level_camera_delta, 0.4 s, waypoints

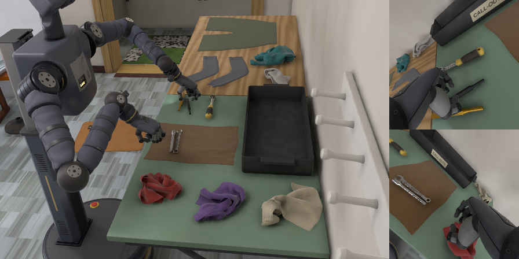R -213 896 1273, 0 100 0, 100 0 2, 9, tips 17 30 106, 18 64 108, 7 44 74, -10 40 66, -21 39 60. L -86 991 1742, -5 100 0, -99 -5 -11, 10, tips 18 -29 107, 18 -65 107, 6 -44 75, -10 -40 66, -22 -39 59. Base. Camera 1019, -3 55 83, 100 6 0

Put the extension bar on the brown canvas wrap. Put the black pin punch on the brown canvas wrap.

R500500500500500500501t500500500i500500500m500500500r500500500l500500500 L498531500500500500501t500500500i500501500m500500500r500500501l500500500 B500500500
